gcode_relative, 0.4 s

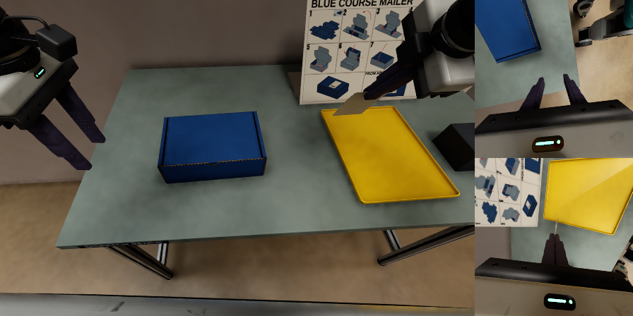R 526 -266 213, 47 5 -88, -88 -10 -47, 0. L 377 273 192, 0 0 -100, -100 1 0, 50. Base. Head 2 54. Camera 143 2 498, 59 2 -81, 3 -100 0

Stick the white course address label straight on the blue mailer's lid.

T1 G91 G1 X4.8 Y105.9 Z0.1 A0.3 B-1.7 C0.2 S0.0
